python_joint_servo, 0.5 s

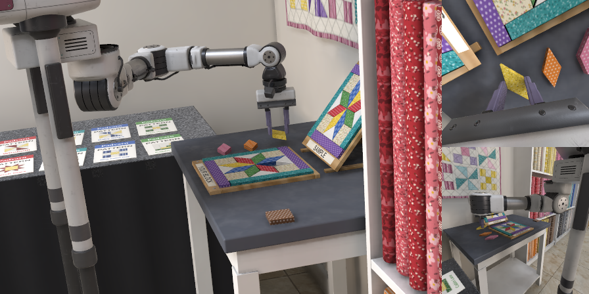R joints -56 91 90 98 90 90 71, 763 62 47, 1 0 -100, -92 39 -1, 38. Torso joints 583. Base. Camera -121 -1822 619, 33 90 -28, 92 -37 -9
arm.servo_j([-0.974, 1.581, 1.563, 1.712, 1.564, 1.573, 1.238])
arm.gripper.move(0.038)
torso.move(0.583)
base.move(0.000, 0.000, 0.000)

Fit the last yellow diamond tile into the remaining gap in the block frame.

arm.servo_j([-0.892, 1.613, 1.531, 1.916, 1.520, 1.592, 0.525])
arm.gripper.move(0.034)
